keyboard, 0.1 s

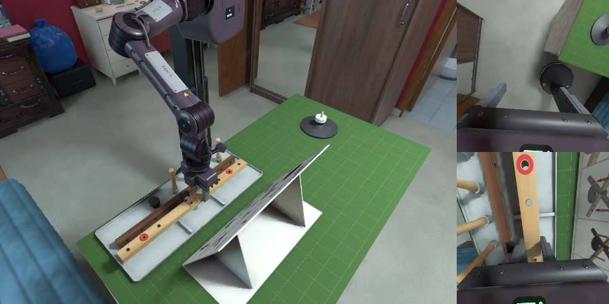R -87 699 585, 0 100 0, 73 0 -68, 29. L 394 400 1460, 0 100 0, -49 0 -87, 110. Base. Camera 761, 0 67 75, 100 0 0

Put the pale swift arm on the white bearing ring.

R> r7 x29
